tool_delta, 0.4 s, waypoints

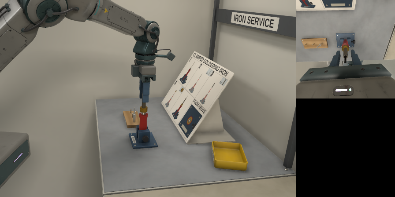R -4 331 949, -1 100 0, 25 0 -97, 34. Camera 504, 1 33 94, 100 -3 0

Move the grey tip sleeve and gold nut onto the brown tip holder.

R500500501500500500466
